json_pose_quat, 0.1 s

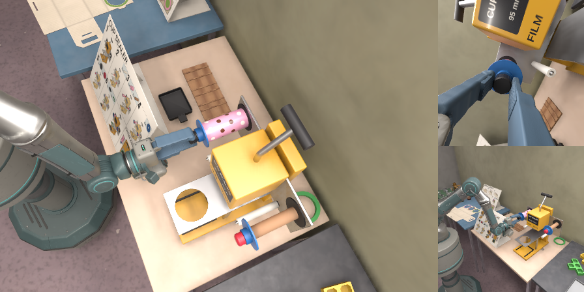R 558 -427 1018, 98 -22 0, -1 -3 -100, 32. Base. Camera 394 -692 1763, 27 26 -93, 80 -59 7
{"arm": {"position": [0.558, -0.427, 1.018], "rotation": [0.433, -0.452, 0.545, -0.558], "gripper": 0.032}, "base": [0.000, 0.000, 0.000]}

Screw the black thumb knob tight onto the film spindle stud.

{"arm": {"position": [0.559, -0.424, 1.018], "rotation": [0.471, -0.418, 0.572, -0.526], "gripper": 0.026}}
